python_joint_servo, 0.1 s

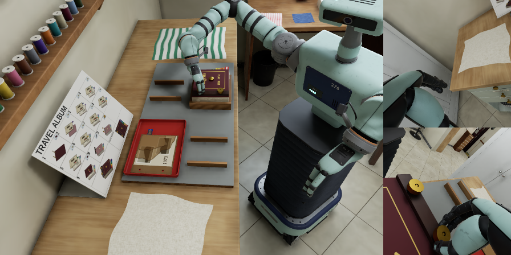R joints 75 108 -72 107 -61 72 95, 415 -378 1012, -1 -1 -100, 35 94 -1, 18, tips 10 24 104, 20 54 105, 6 55 105. L joints 104 83 -56 107 123 -109 85, 497 259 1205, 0 0 -100, -100 0 0, 81, tips 13 10 103, 18 -89 104, 3 -90 105. Torso joints 222. Base. Camera 903 391 1798, -32 -58 -75, -82 56 -8
right.servo_j([1.316, 1.887, -1.262, 1.860, -1.072, 1.255, 1.662])
right.gripper.move(0.018)
right.move_thumb(0.010, 0.024, 0.104)
right.move_index(0.020, 0.054, 0.105)
right.move_middle(0.006, 0.055, 0.105)
left.servo_j([1.817, 1.455, -0.981, 1.874, 2.155, -1.901, 1.481])
left.gripper.move(0.081)
left.move_thumb(0.013, 0.010, 0.103)
left.move_index(0.018, -0.089, 0.104)
left.move_middle(0.003, -0.090, 0.105)
torso.move(0.222)
base.move(0.000, 0.000, 0.000)

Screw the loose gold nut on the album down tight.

right.servo_j([1.275, 2.003, -1.253, 2.027, -1.110, 0.927, 2.176])
right.gripper.move(0.003)
right.move_thumb(0.017, 0.046, 0.096)
right.move_index(0.018, 0.044, 0.102)
right.move_middle(0.005, 0.044, 0.101)
left.servo_j([1.817, 1.453, -0.982, 1.871, 2.153, -1.901, 1.480])
